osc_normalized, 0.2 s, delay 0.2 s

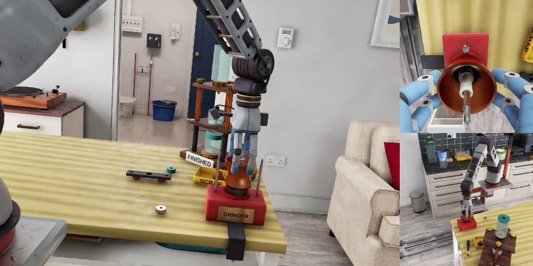R 643 -451 148, 1 -1 -100, 100 2 1, 67, tips 18 -41 146, 18 42 147, -18 42 146, -18 -40 147. Base. Camera -230 -342 454, 96 0 -26, 3 -100 10

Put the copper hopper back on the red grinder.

[0.000, -0.002, -0.025, 0.000, 0.000, 0.000, 0.17, 0.000, 0.000, 0.000, 0.000, 0.000, 0.000, 0.000, 0.000, 0.000, 0.000, 0.000, 0.000, 0.000, 0.000, 0.000]
